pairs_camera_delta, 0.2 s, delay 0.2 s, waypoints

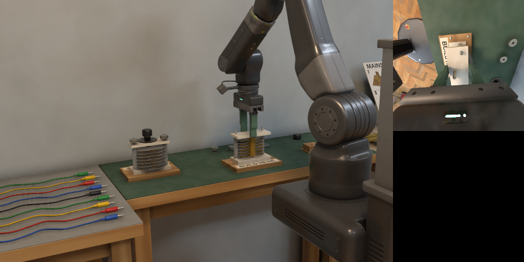R 165 1 1532, 4 97 25, -40 -21 89, 47. Base. Camera 494, -3 -97 -25

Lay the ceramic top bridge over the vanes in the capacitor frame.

position x=+0 y=+1 z=+0 rotation rx=-0.4 ry=-0.1 rz=+0.3 grip=+15 | base forward=+1 left=+0 turn_left=+0.0
